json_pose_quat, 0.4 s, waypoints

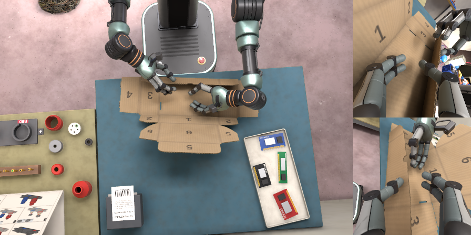R 441 -63 929, 46 71 -54, 85 -17 50, 37, tips 0 -27 145, 12 28 147, -12 27 147. L 494 16 894, -17 -80 -57, -81 -21 54, 27, tips 0 23 145, 12 -21 147, -12 -21 146. Base. Camera 754 -64 2161, -15 1 -99, 7 100 0
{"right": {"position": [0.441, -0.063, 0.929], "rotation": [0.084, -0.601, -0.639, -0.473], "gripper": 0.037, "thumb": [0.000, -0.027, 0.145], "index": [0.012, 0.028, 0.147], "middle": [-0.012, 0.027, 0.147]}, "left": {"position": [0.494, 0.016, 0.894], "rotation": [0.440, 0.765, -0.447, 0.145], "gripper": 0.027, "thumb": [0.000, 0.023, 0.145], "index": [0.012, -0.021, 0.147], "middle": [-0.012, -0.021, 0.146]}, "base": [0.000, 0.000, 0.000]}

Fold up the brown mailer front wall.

{"right": {"position": [0.452, -0.062, 0.924], "rotation": [0.091, -0.601, -0.640, -0.470], "gripper": 0.034, "thumb": [0.000, -0.024, 0.145], "index": [0.012, 0.028, 0.146], "middle": [-0.012, 0.028, 0.147]}, "left": {"position": [0.492, 0.017, 0.886], "rotation": [0.444, 0.767, -0.443, 0.137], "gripper": 0.037, "thumb": [0.000, 0.023, 0.146], "index": [0.012, -0.022, 0.147], "middle": [-0.012, -0.040, 0.150]}}
